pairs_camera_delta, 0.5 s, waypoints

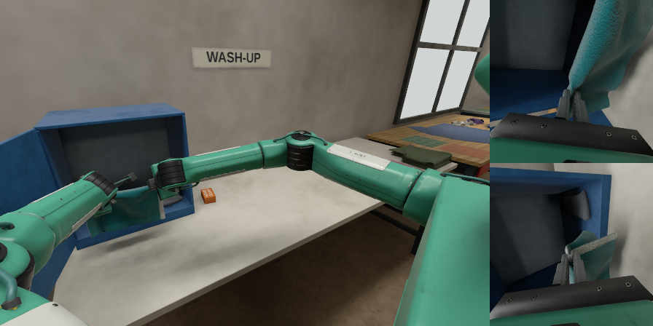R -304 79 809, -51 23 83, 34 94 -6, 9. L -461 112 731, -51 22 83, 33 94 -5, 7. Base. Camera 607, 0 -92 -38

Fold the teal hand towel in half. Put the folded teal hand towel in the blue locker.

R: position x=+0 y=+0 z=+0 rotation rx=+0.1 ry=+0.0 rz=-0.2 grip=-4 | L: position x=-1 y=+0 z=+0 rotation rx=-0.4 ry=+0.0 rz=-0.6 grip=-3 | base forward=+0 left=+1 turn_left=+0.0
